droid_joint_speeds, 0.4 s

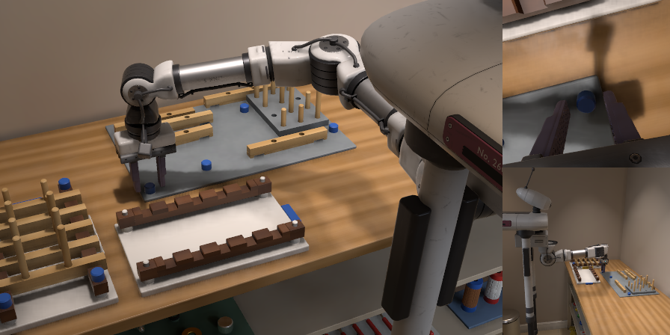R joints 4 96 -100 76 -83 82 -108, 753 336 31, 1 0 -100, 2 100 0, 40. Torso joints 653. Base. Camera -380 593 855, 76 -32 -57, -39 -92 0

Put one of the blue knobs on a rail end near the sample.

[0.00, -0.02, -0.02, 0.00, -0.02, -0.02, 0.00, 0.64, 0.000, 0.000, 0.000, 0.000]
